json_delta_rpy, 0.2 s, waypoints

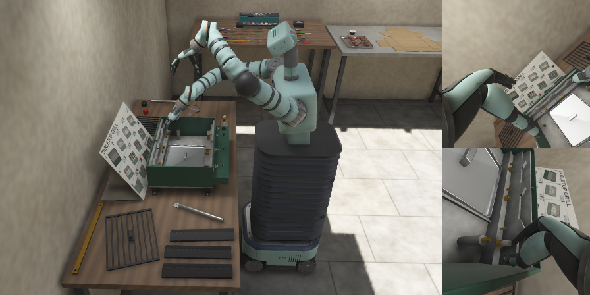R 635 -50 120, 37 -19 -91, 56 83 5, 12, tips 13 22 104, 12 56 105, 5 37 62. L 515 129 508, 0 0 -100, -100 0 0, 81, tips 13 10 103, 18 -89 104, 3 -90 105. Base. Camera 350 1564 1176, 1 -81 -59, -100 -2 1

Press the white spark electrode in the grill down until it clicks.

{"right": {"position": {"x": 0.6, "y": -1.9, "z": 2.6}, "rotation": {"roll": -0.8, "pitch": 0.9, "yaw": -0.1}, "grip": 0.16, "thumb": {"thumb_x": 0.6, "thumb_y": -0.7, "thumb_z": 0.8}, "index": {"index_x": 0.0, "index_y": 2.4, "index_z": 1.0}, "middle": {"middle_x": -0.1, "middle_y": -0.1, "middle_z": 0.0}}, "left": {"position": {"x": 2.9, "y": -0.3, "z": -0.4}, "rotation": {"roll": 0.1, "pitch": 0.0, "yaw": 0.0}}, "base": {"forward": 0.0, "left": -0.1, "turn_left": 0.0}}
